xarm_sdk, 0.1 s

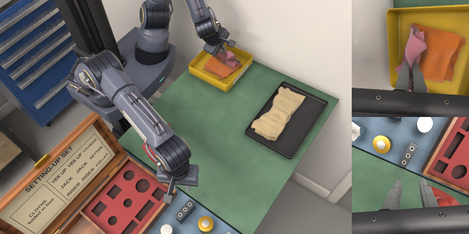R 608 -322 182, 0 0 -100, -86 -50 0, 31. L 350 285 104, 3 46 -89, -6 -88 -46, 4. Camera 889 -548 1091, -41 38 -83, 78 62 -10
right.set_servo_cartesian([608.4, -321.9, 182.0, 180.0, 0.2, -59.9])
right.set_gripper_position(236)
left.set_servo_cartesian([350.3, 284.8, 104.4, -152.3, -0.1, -3.8])
left.set_gripper_position(34)

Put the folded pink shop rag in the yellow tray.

left.set_servo_cartesian([350.4, 276.7, 102.0, -153.3, -0.2, -3.8])
left.set_gripper_position(0)
